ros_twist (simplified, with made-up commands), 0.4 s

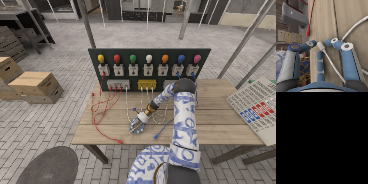R 373 187 16, -51 66 -55, 33 -43 -84, 33, tips 0 -26 147, 23 6 145, -24 6 145. Base. Head 0 46. Camera 20 150 775, 70 0 -72, 0 -100 0

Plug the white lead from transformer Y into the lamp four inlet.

twist: {linear: {x: 0.001, y: -0.001, z: 0.000}, angular: {x: -0.01, y: 0.00, z: -0.01}}
gripper: {position: 0.020}
thumb: {thumb_x: 0.000, thumb_y: 0.017, thumb_z: 0.000}
index: {index_x: -0.017, index_y: -0.013, index_z: -0.001}
middle: {middle_x: 0.018, middle_y: -0.011, middle_z: -0.001}
cmd_vel: {linear: {x: 0.000, y: 0.000}, angular: {z: 0.000}}
head: {pan: 0.00, tilt: 0.00}
